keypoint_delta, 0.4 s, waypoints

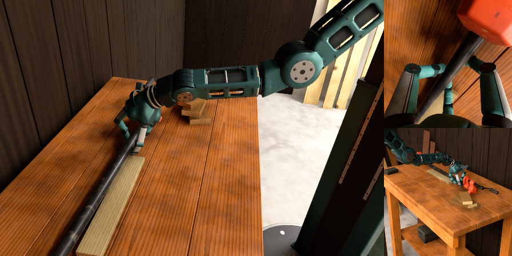R -142 507 703, -34 94 9, 92 35 -19, 40, tips 0 -13 146, 30 18 154, -32 19 155. Camera 532, 3 55 84, 100 -6 0

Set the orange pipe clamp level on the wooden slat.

R504481495512504505484495512t500528476i485491496m514491497
